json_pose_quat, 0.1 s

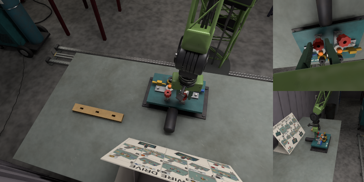R 811 248 948, 0 0 -100, 52 -85 0, 38. Base. Camera 1200 421 1648, -34 -42 -84, -67 73 -10
{"arm": {"position": [0.811, 0.248, 0.948], "rotation": [0.002, -0.963, -0.270, 0.001], "gripper": 0.038}, "base": [0.000, 0.000, 0.000]}

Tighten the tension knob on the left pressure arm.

{"arm": {"rotation": [0.002, -0.964, -0.266, 0.001], "gripper": 0.019}}
